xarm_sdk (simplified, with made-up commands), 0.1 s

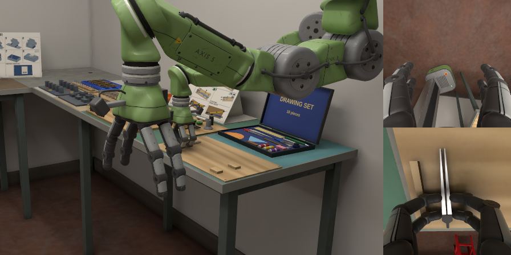R 621 -229 -1, 1 0 -100, -87 49 -1, 12, tips 19 -16 130, 18 12 130, -18 17 130, -18 -18 130. L 319 531 217, 0 0 -100, 92 -38 0, 126, tips 18 74 147, 18 -74 147, -18 -74 147, -18 74 147. Base. Camera -54 1159 495, 40 -88 -26, -91 -42 3
right.set_servo_cartesian([620.5, -229.0, -0.7, -179.5, 0.2, -119.5])
right.set_gripper_position(80)
right.move_thumb(18.6, -15.8, 130.4)
right.move_index(18.4, 12.0, 130.4)
right.move_middle(-18.4, 16.6, 130.4)
right.move_ring(-18.4, -17.9, 130.5)
left.set_servo_cartesian([319.2, 531.4, 216.7, -179.9, 0.2, 67.6])
left.set_gripper_position(850)
left.move_thumb(18.4, 74.0, 146.6)
left.move_index(18.4, -74.1, 146.5)
left.move_middle(-18.4, -74.1, 146.5)
left.move_ring(-18.4, 74.1, 146.5)
base.move(0.0, 0.0, 0.0)

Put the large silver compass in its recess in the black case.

right.set_servo_cartesian([618.4, -228.7, -3.7, -180.1, 0.1, -119.5])
right.set_gripper_position(0)
right.move_thumb(18.6, -14.0, 129.4)
right.move_index(18.4, 8.8, 128.4)
right.move_middle(-18.4, 12.2, 128.6)
right.move_ring(-18.4, -12.9, 128.3)
left.set_servo_cartesian([319.8, 531.2, 216.7, -179.8, 0.2, 67.6])
base.move(0.0, 0.2, 0.0)
